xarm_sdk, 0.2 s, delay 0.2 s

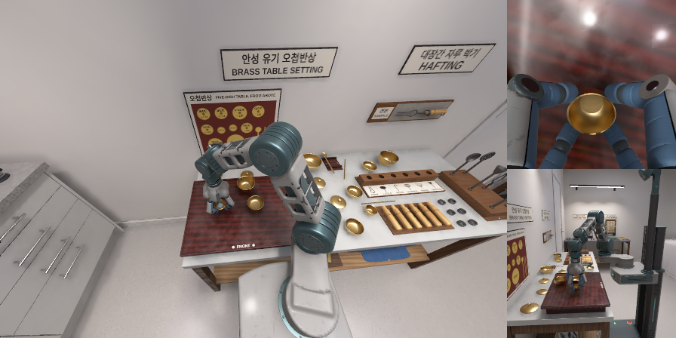R 448 268 112, 0 -1 -100, 51 86 -1, 47, tips 0 -33 156, 33 0 157, 0 33 156, -33 0 157. Base. Camera 20 156 782, 69 -7 -72, -9 -100 0
arm.set_servo_cartesian([448.3, 268.1, 112.1, -179.4, 0.1, 149.6])
arm.set_gripper_position(251)
arm.move_thumb(0.0, -33.5, 156.5)
arm.move_index(33.3, 0.0, 156.6)
arm.move_middle(0.0, 32.9, 156.4)
arm.move_ring(-33.0, 0.0, 156.9)
base.move(0.0, 0.0, 0.0)

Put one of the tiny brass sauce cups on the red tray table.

arm.set_servo_cartesian([448.4, 272.4, 94.1, -179.9, -0.1, 150.1])
arm.set_gripper_position(243)
arm.move_thumb(0.0, -34.6, 156.5)
arm.move_index(34.3, 0.0, 156.6)
arm.move_middle(0.0, 33.9, 156.4)
arm.move_ring(-34.1, 0.0, 156.9)
base.move(0.1, 0.0, 0.0)
